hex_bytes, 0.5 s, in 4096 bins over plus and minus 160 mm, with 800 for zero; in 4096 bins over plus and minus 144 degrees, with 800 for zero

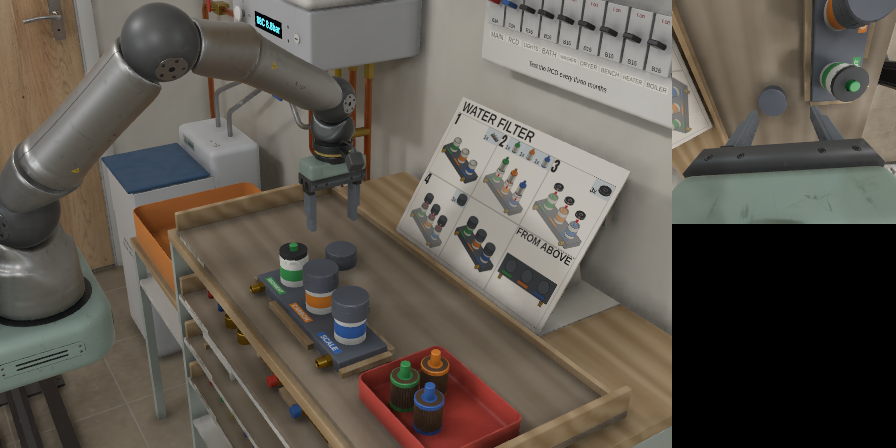R -7 635 1218, -1 100 0, -86 -1 -51, 74. Camera 752, 0 47 88, 100 0 0

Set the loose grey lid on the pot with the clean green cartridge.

7B071FA1E80080080053C
